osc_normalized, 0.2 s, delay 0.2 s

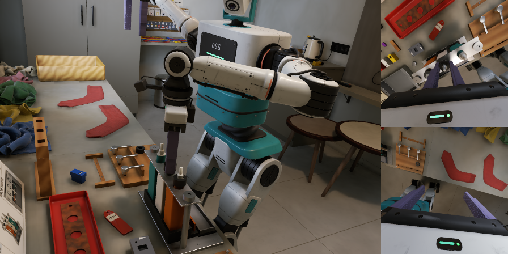R 330 -282 1194, 0 0 -100, 0 -100 0, 128. L 477 299 953, 0 0 -100, -49 -87 0, 31. Base. Camera 844 889 1362, -53 -75 -40, -84 53 10

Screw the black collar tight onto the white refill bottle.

[0.000, 0.000, 0.000, 0.000, 0.000, 0.000, -1.00, 0.001, -0.004, 0.000, 0.009, 0.003, 0.000, 0.28, 0.000, 0.000, 0.000]
